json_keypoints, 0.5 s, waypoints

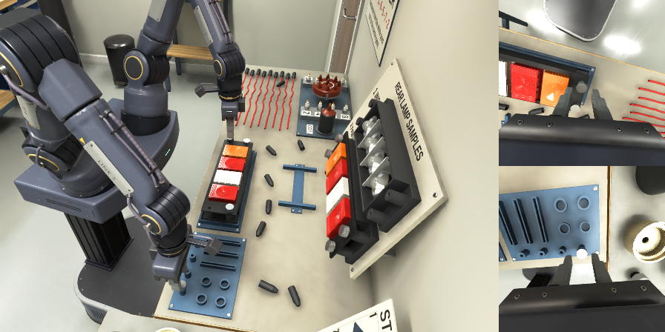R 422 -335 74, 0 0 -100, 17 -99 0, 34. L 352 167 105, 0 0 -100, -33 94 0, 34. Base. Camera 681 -679 773, -22 71 -67, 95 31 2
{"right": {"points": [421.5, -335.1, 193.8, 417.2, -308.8, 73.8, 426.2, -361.7, 73.9]}, "left": {"points": [352.0, 167.7, 224.9, 343.1, 192.4, 104.8, 361.0, 142.0, 105.0]}, "base": [0.0, 0.0, 0.000]}

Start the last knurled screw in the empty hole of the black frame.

{"right": {"points": [421.0, -335.7, 165.4, 416.8, -309.4, 45.4, 425.7, -362.3, 45.5]}, "left": {"points": [351.4, 167.2, 224.3, 342.6, 192.0, 104.2, 360.3, 141.5, 104.4]}, "base": [0.1, 0.0, 0.000]}
